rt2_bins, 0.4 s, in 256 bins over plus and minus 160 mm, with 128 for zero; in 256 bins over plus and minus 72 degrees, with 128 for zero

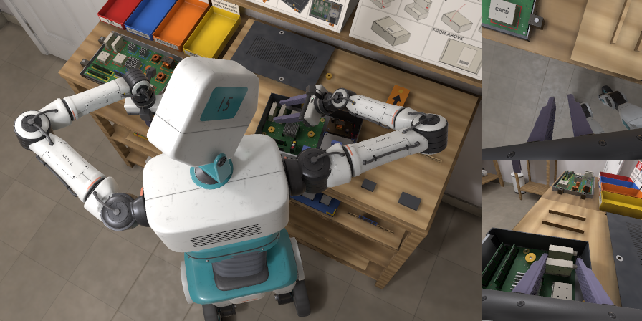R 423 -237 49, 40 68 -62, 86 -51 0, 58. L 422 169 107, -1 0 -100, -25 -97 0, 26. Base. Camera -433 -78 1448, 45 1 -89, -18 -98 -10

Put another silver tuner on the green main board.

0 128 128 129 128 128 128 110 128 128 128 128 128 128 204 128 128 128
